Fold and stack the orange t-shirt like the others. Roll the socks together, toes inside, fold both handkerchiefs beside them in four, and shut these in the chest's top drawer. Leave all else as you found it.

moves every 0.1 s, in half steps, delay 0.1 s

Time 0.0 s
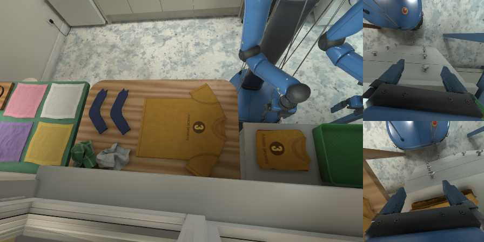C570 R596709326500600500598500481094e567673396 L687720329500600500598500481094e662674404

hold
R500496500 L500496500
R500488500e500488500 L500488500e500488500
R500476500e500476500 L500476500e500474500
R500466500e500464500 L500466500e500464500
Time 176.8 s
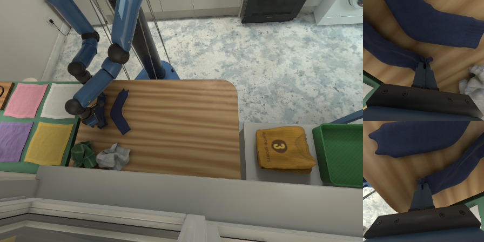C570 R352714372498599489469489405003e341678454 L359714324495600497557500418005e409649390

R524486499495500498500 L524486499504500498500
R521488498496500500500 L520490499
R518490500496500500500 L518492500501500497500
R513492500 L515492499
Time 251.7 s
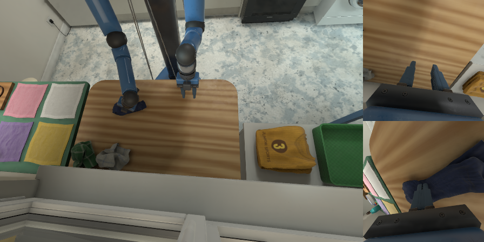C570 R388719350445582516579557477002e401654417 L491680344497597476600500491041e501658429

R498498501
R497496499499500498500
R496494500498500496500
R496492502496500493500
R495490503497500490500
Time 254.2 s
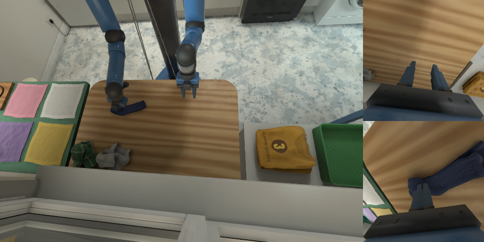C570 R384712351466593510590536474002e397656425 L491680344497597476600500491041e501658429

R502496495495500487500
R502496495496500484519
R501498497496500484500
R501498497495500487504
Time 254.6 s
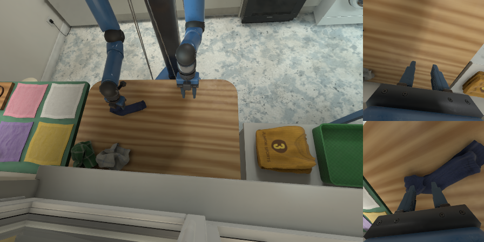C570 R385711350475597507593526473046e395656426 L491680344497597476600500491041e501658429

R501498497497500490500
R501498497499500494500
hold
hold
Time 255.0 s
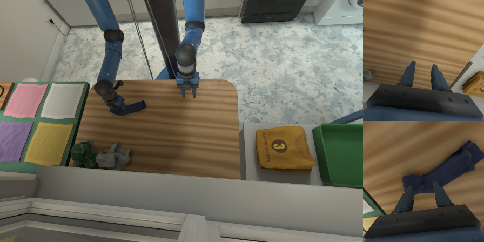C570 R385711350483598505595518472050e395656426 L491680344497597476600500491041e501658429

hold
R497502504
R496504505500502500500
R492506506
R488510508500502500500
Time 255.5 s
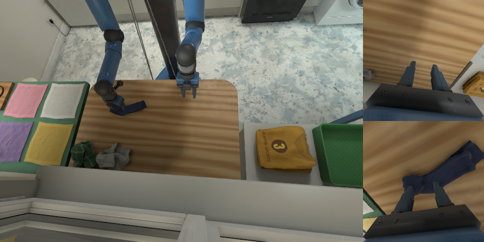C570 R384711350483598505594517472050e395656427 L491680344497597476600500491041e501658429

R486514512500504500500
R484516513
R486516512500502500500
R488516511500502500500
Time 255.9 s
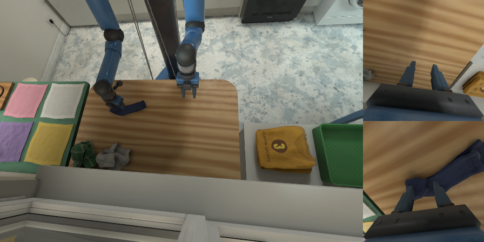C570 R381714352484598506594517470050e394657429 L491680344497597476600500491041e501658429

R494516505
R498514501
R500512500
R500512500
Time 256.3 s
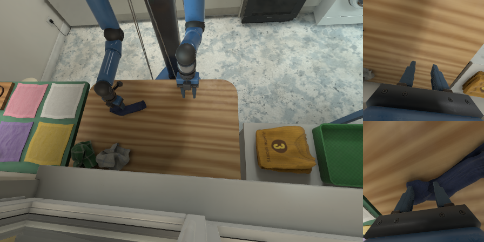C570 R380718354484598506594517469050e394657430 L491680344497597476600500491041e501658429

R500508500
R500504500
hold
hold
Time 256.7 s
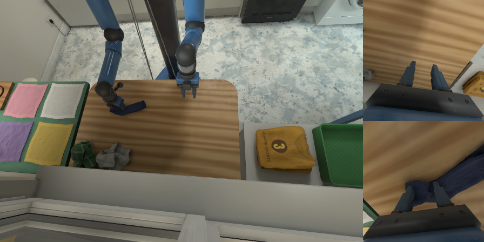C570 R380720353484599506594517469050e394657430 L491680344497597476600500491041e501658429

hold
R504502498500500500494
R505502497500500500490
R506502499500500500490
R506502499500500500490
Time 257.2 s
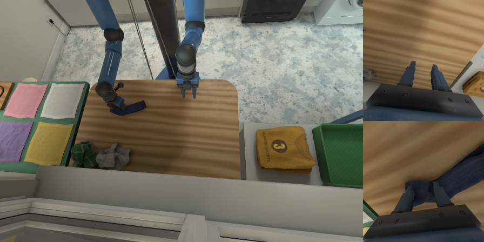C570 R380720353484599506594517469050e394657430 L491680344497597476600500491041e501658429

R506502499
R505502497500500500490
R505502497500500500490
R506502499500500500490
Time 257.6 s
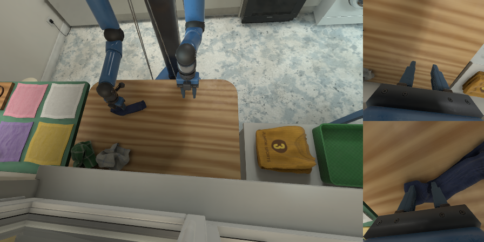C570 R382720353484599505594517469038e394657429 L491680344497597476600500491041e501658429

R506502499500500500490
R508502498500500500490
R508502498500500500490
R505502497500500500490
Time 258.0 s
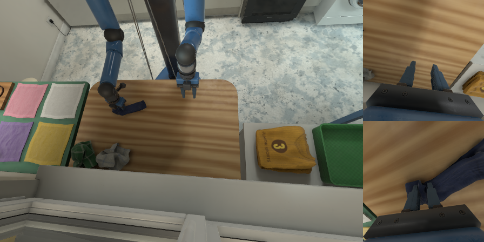C570 R383720352484599505593517469020e394657429 L491680344497597476600500491041e501658429

R505502497500500500490
R506502499500500500494
R504502498500500500494
R500502500
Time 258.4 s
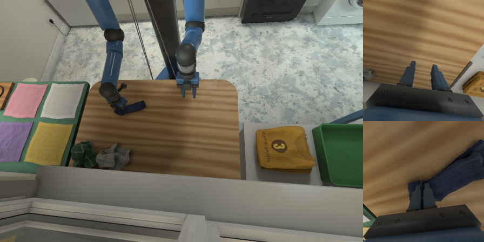C570 R385720352484598505593517469008e395657429 L491680344497597476600500491041e501658429

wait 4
R500500500
R498498501498500496500
R496496502499500494500
R496492502498500492500
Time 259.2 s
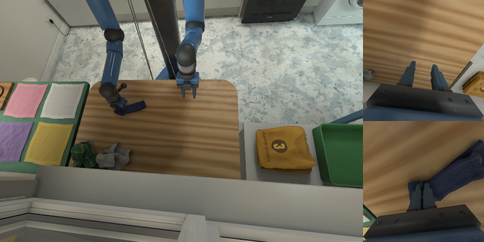C570 R384720352484599505594516469008e394657429 L491680344497597476600500491041e501658429

R494488501496500488500
R492486502495500487500
R492486502495500487500
R494486501495500487500
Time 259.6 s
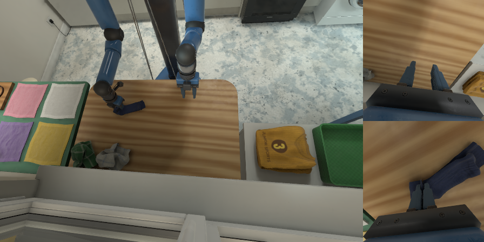C570 R383718352493600502595508469008e394657431 L491680344497597476600500491041e501658429

R495486503495500487500
R495484503495500487500
R495488503496500488500
R496490500497500490500
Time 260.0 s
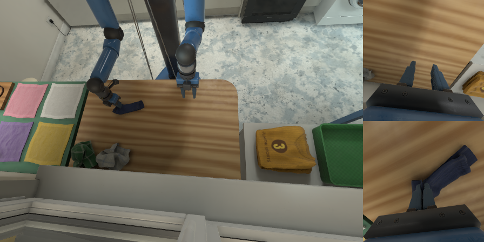C570 R382715353503600499595497469007e393657432 L491680344497597476600500491041e501658429

R496494500499500494500
R498496501498500496500
R500498500499500498500
R500498500
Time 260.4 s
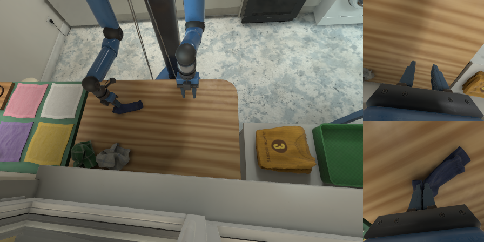C570 R381713353508600497595492469007e392657433 L491680344497597476600500491041e501658429

hold
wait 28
R500500500
R502502499502500504500
R504506498502500508500
